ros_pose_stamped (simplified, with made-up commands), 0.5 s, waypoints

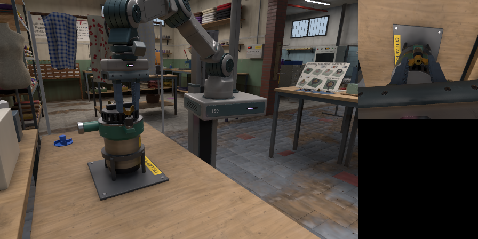R 510 -481 234, 0 -1 -100, 40 -92 1, 35. Base. Camera 1102 -508 355, -93 26 -27, 28 96 -1
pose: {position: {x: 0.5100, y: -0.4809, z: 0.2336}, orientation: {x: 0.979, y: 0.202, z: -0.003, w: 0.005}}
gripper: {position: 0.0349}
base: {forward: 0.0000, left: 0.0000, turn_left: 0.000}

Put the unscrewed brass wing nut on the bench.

pose: {position: {x: 0.5097, y: -0.4799, z: 0.2529}, orientation: {x: 0.979, y: 0.203, z: -0.003, w: 0.005}}
gripper: {position: 0.0000}
